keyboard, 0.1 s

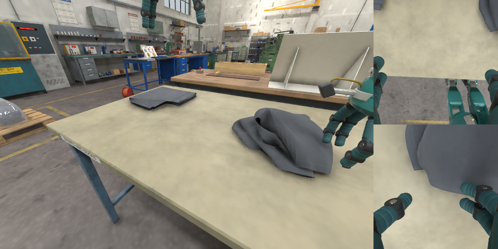R 332 188 223, -1 100 0, 49 0 87, 63, tips 0 -40 145, 12 40 146, -12 40 146. L -35 -59 395, 0 100 0, 87 0 -50, 126, tips 0 75 145, 12 -74 147, -12 -74 147. Base. Head 30 30. Camera 265, 0 50 87, 100 0 0

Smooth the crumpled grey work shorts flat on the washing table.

R> f10 x16 thumb 0 8 -2 index 0 -6 -1 middle 0 -6 -1
